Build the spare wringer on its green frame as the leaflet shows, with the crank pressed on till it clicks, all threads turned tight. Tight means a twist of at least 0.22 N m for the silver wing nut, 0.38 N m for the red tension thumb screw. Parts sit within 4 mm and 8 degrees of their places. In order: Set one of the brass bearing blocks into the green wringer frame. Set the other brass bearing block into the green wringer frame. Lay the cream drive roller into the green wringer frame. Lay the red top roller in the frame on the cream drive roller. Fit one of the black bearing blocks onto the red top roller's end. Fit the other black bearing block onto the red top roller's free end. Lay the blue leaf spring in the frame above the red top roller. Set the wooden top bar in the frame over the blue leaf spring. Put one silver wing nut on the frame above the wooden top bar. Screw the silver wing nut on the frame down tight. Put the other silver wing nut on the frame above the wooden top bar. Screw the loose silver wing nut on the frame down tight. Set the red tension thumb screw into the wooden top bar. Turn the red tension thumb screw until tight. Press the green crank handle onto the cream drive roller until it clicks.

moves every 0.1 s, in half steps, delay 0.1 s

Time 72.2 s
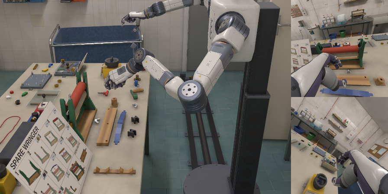C527 R470635757451587507414450512052t515513624i524580625m507580625r490540566l478539559e592594782 L464664610479587544594506533035t516479624i523429625m506428624r490460565l479461559e541639529

L587564502525482504500t499505501i501494501m500495501r500500501l500500501
L569586502521486504500l500500501
L559600504516488504500t499510501e578540498
L555602504514488503500i500498500e574538505
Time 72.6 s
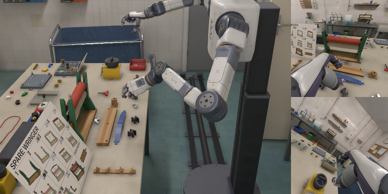C527 R470635757451587507414450512052t515513624i524580625m507580625r490540566l478539559e592594782 L479675610471579553590503544038t515479624i524426626m506426625r490460565l479461559e559648525

L551598502514488503500e571536510
L549590501512490502500e570532514
L538568502510492503500e553524514
L525548500505494503500e536516512
